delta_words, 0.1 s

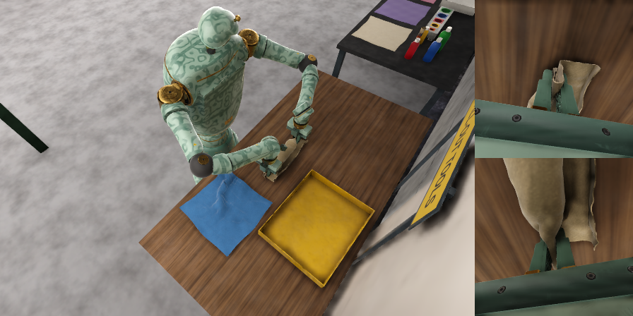R 90 1091 634, 0 100 0, 77 0 -64, 8. L 248 1092 822, -1 100 0, 76 0 -65, 8. Base. Camera 1106, -4 83 55, 100 5 0

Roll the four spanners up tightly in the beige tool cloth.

R down 1 away 1 tipaway 0 close 4 L down 1 close 4 B500500500
